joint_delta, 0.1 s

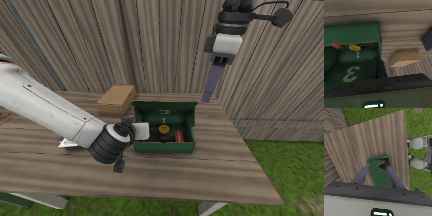R joints 131 30 -107 86 -59 94 -14, 474 -145 288, 9 2 -100, -92 38 -7, 64. L joints 124 21 -131 135 -137 73 131, 485 114 114, 78 2 -62, -5 100 -4, 2. Torso joints 292. Base. Camera 156 2 473, 78 1 -62, 2 -100 0

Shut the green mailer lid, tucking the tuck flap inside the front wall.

R451383525358507532341500 L499499499502495504504498
